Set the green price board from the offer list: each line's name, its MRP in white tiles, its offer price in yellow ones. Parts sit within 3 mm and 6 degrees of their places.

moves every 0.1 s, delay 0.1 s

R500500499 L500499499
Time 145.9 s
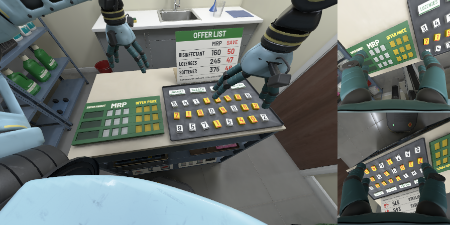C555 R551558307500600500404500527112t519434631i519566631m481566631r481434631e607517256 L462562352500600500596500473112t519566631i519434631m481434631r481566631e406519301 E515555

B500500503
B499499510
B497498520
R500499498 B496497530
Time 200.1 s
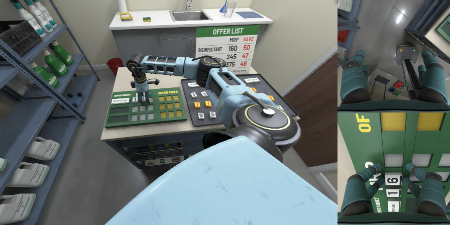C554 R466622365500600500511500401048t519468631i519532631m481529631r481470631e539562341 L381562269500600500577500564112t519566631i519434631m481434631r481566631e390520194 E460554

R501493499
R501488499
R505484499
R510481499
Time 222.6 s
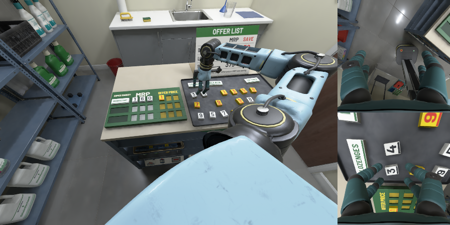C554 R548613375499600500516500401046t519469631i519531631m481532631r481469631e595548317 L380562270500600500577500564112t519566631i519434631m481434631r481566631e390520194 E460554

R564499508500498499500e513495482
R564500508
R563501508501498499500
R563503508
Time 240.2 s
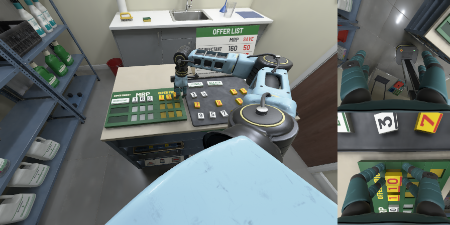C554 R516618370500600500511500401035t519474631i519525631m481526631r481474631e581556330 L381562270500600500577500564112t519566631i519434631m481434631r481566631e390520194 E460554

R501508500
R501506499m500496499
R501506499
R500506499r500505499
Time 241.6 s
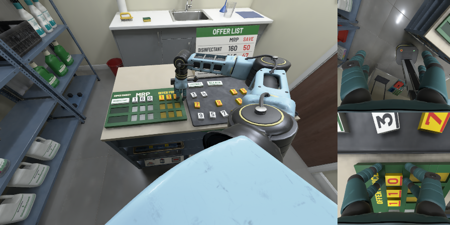C554 R517622370500600500511500401046t519469631i519531631m481530630r481471630e581556330 L381562270500600500577500564112t519566631i519434631m481434631r481566631e390520194 E460554

R500495499
R500490499
R502485500r500499500
R505482503
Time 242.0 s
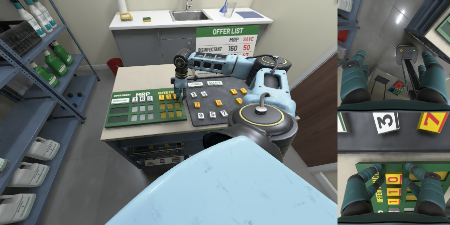C554 R517620370500600500511500401046t519469631i519531631m481531631r481469631e581556330 L381562270500600500577500564112t519566631i519434631m481434631r481566631e390520194 E460554

R512482510
R521483520
R531487530
R539491537
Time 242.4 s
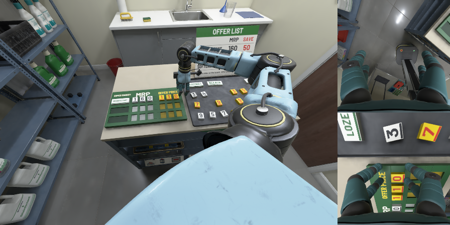C554 R523614377500600500511500401046t519469631i519531631m481531631r481469631e583554329 L381562270500600500577500564112t519566631i519434631m481434631r481566631e390520194 E460554

R542496541500501500500
R544500542
R542506540
R537511535e491501507
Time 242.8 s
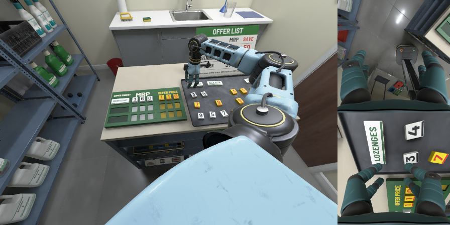C554 R538614391500600499510499401046t519469631i519531631m481531631r481469631e582554329 L381562270500600500577500564112t519566631i519434631m481434631r481566631e390520194 E460554

R529516527
R519517517
R509515508
hold
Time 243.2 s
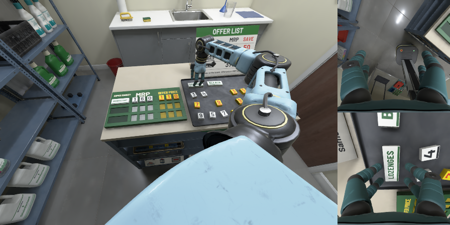C554 R545619399500600499510499401046t519469631i519531631m481531631r481469631e580555331 L381562270500600500577500564112t519566631i519434631m481434631r481566631e390520194 E460554

R501503499
hold
hold
R500499499
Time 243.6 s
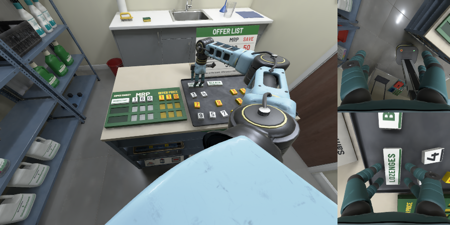C554 R546620399500600500510499401046t519469631i519531631m481531631r481469631e580555331 L381562270500600500577500564112t519566631i519434631m481434631r481566631e390520194 E460554

R500501500
R500505501501501500500
R500509500
R500513500
R500512499
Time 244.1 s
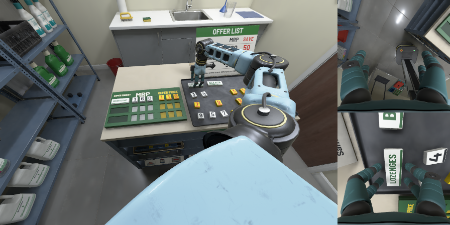C554 R546623400500600500509500400046t519469631i519531631m481531631r481469631e579556331 L381562270500600500577500564112t519566631i519434631m481434631r481566631e390520194 E460554

hold
hold
hold
hold
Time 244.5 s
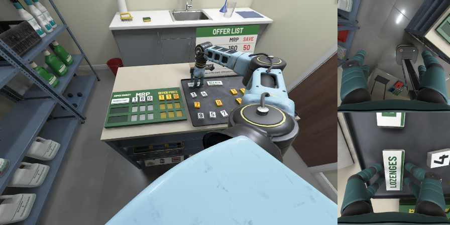C554 R546625400500600500509500400046t519469631i519531631m481531631r481469631e579557331 L381562270500600500577500564112t519566631i519434631m481434631r481566631e390520194 E460554

hold
Rt500505500i500495500m500495500r500505500
hold
Rt500505500m500495500r500505500
Rt500507498i500488497m500489497r500511497
Rt500513496i500479493m500479494r500521494
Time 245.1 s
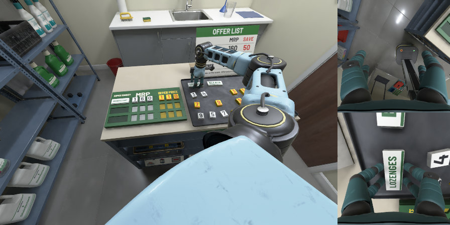C554 R546625400500600500509500400038t519473631i519527631m481527631r481473631e579557331 L381562270500600500577500564112t519566631i519434631m481434631r481566631e390520194 E460554

Rt500515496i500476492m500477493r500522493
R500497499t500512497i500480494m500481494r500519494
R500490498t500510497i500483495m500484495r500516495
R498481497t500509498i500485496m500486496r500514496
R487472492t500508499i500487497m500487497r500512497
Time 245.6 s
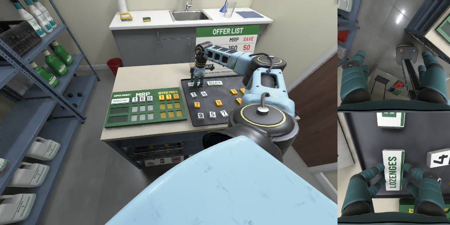C554 R546624400500600500509500400035t519475630i519525631m481525631r481474631e579556331 L381562269500600500577500564112t519566631i519434631m481434631r481566631e390520194 E460554

R474468487t500507499m500488497
R458473479i500488497m500489497r500511497
R448482474t500506498i500489497m500490497r500510497
R441490471i500490498m500491498r500509498
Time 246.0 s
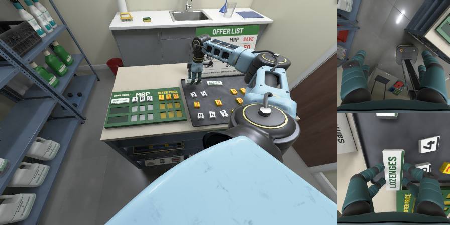C554 R536614395500600501509501400035t519474631i519526631m481526631r481474631e578555332 L381562270500600500577500564112t519566631i519434631m481434631r481566631e390520194 E460554

R439496470t500505499i500491498m500492498r500508498
R439498470t500507499i500489498m500490498r500510498
R439499469t500508498i500487496m500487497r500512497
R439499469r500513497
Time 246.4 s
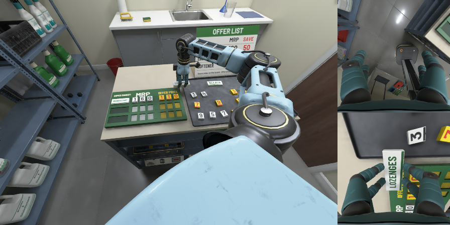C554 R517613386501600501509501400036t519474631i519526631m481526631r481474631e574556334 L381562270500600500577500564112t519566631i519434631m481434631r481566631e390520194 E460554

R439499470m500488497r500512497e465503513
R439499470t500507498i500488497m500489497r500511497e462503512
R440499470
R440500469
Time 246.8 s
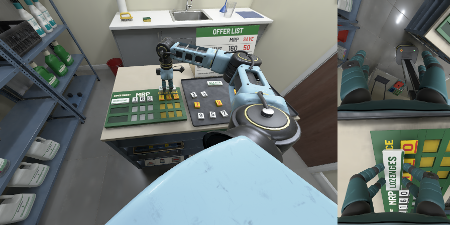C554 R493613375501600500509500400035t519474630i519526631m481525631r481474631e559558340 L381562269500600500577500564112t519566631i519434631m481434631r481566631e390520194 E460554

R440499470500499501500t500508498i500487496m500487496r500513496
R440499470t500509498i500486496m500486496r500514496
R439499470i500485496
R440499470
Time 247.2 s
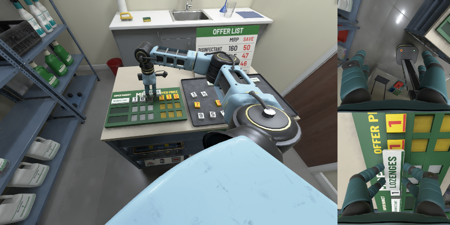C554 R471613365501600500510500400035t519474630i519525631m481525631r481474631e542560341 L381562269500600500577500564112t519566631i519434631m481434631r481566631e390520194 E460554

R440499470
R440500470
R441501470
R444504472
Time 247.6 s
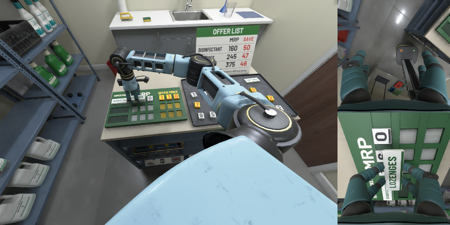C554 R450613355501600500510500400035t519474630i519525631m481525631r481474631e522560338 L381562269500600500577500564112t519566631i519434631m481434631r481566631e390520194 E460554

R451507475
R464511482
R477513488
R490510494
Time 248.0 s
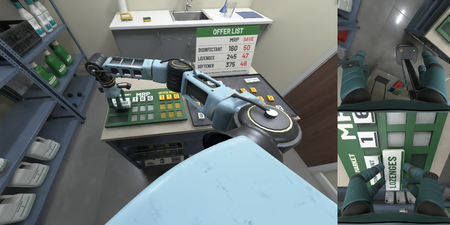C554 R433616347501600500510500401035t519474630i519525631m481525631r481474631e508561331 L381562269500600500577500564112t519566631i519434631m481434631r481566631e391520194 E460554

hold
hold
hold
hold
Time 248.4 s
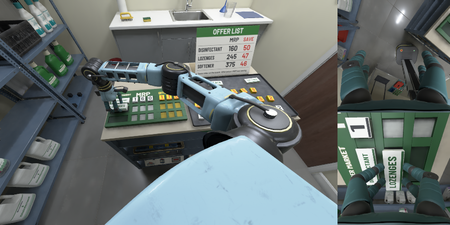C554 R431618346500600500510500401035t519474630i519525631m481525631r481474631e507562331 L381562269500600500577500564112t519566631i519434631m481434631r481566631e391520194 E460554

hold
hold
R502499501
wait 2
R502500500
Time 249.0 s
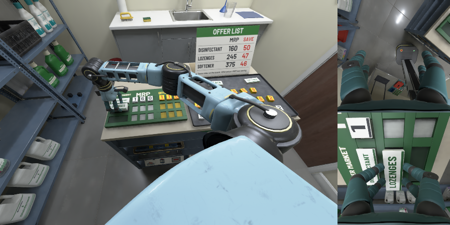C554 R431618346500600500510500401035t519474630i519525631m481525631r481474631e507562331 L381562269500600500577500564112t519566631i519434631m481434631r481566631e391520194 E460554

hold
hold
R502504498500499500500t500504499i500493498m500493498r500507498
R503508497t500499500i500499500m500499500r500499500
R503509497i500501500m500501500
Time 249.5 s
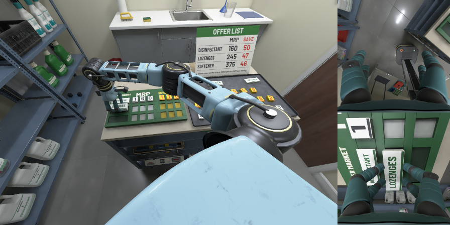C554 R432619346500600500511500401036t519474630i519526631m481526631r481474631e507562331 L381562269500600500577500564112t519566631i519434631m481434631r481566631e391520194 E460554

R502506499
R502505499t500501500i500499500m500499500
R502505499m500499500
R502504499r500502500
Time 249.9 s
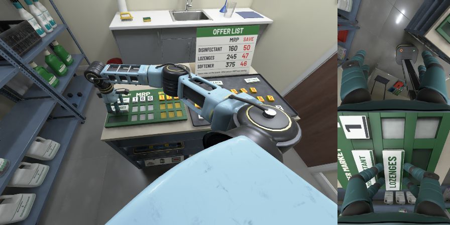C554 R432621346500600500511500401038t519473631i519527631m481527631r481472631e507563330 L381562269500600500577500564112t519566631i519434631m481434631r481566631e391520194 E460554

Rt500502500m500498500
hold
Rr500502500
Ri500498499
Rt500498499i500502499m500502499r500498499
Rt500497499
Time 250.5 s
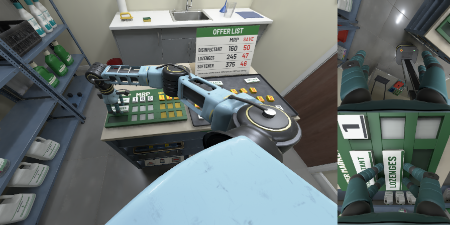C554 R432622346500600500511500401038t519473631i519527631m481527631r481473631e507564331 L381562269500600500577500564112t519566631i519434631m481434631r481566631e391520194 E460554

Ri500503500m500503500r500497500
Rm500503500
hold
R501499500
R501497500t500500501
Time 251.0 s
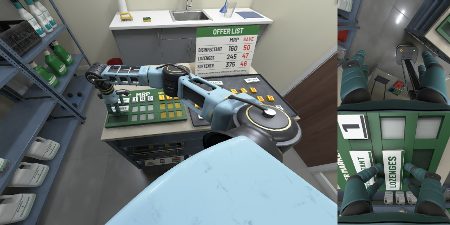C554 R432622345500600500511500401043t519470630i519530631m481530630r481470631e507564331 L381562269500600500577500564112t519566631i519434631m481434631r481566631e391520194 E460554

R501492500
R502487499i500501500
R502484499t500499500
R502482499t500499500r500499500
